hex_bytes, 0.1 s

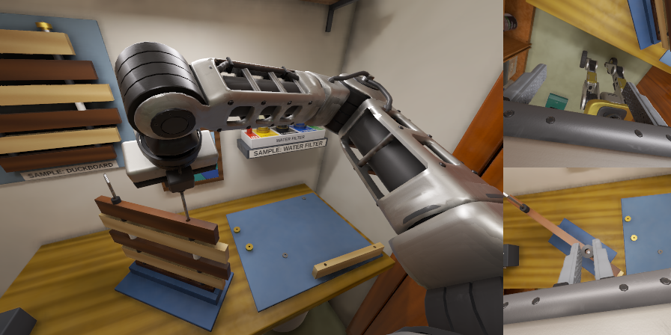R -137 183 275, -29 79 53, 88 0 48, 17. L -340 133 38, 0 100 0, 85 0 53, 110. Base. Head -32 29. Camera 579, 0 48 88, 100 0 0

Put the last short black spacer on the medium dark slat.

7F77FD80B800800800FFC800800800800800800000800800800800800
